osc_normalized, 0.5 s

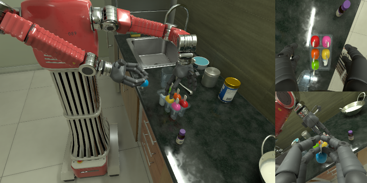R 345 376 1140, 2 95 -32, 88 -17 -44, 0, tips 18 -7 146, 18 6 146, -18 8 146, -18 -8 147. L 339 567 1045, 13 5 -99, 34 -94 0, 123, tips 18 70 147, 18 -69 147, -18 -69 147, -18 70 147. Camera 957 257 1591, -75 12 -65, 13 99 3

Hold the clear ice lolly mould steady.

[-0.041, -0.012, 0.035, -0.033, -0.202, 0.073, 1.00, 0.000, 0.000, 0.000, 0.000, 0.000, 0.000, 0.000, 0.000, 0.000, 0.000, 0.000, 0.000, 0.003, 0.005, -0.015, 0.000, 0.000, 0.000, -0.94, 0.000, 0.000, 0.000, 0.000, 0.000, 0.000, 0.000, 0.000, 0.000, 0.000, 0.000, 0.000]
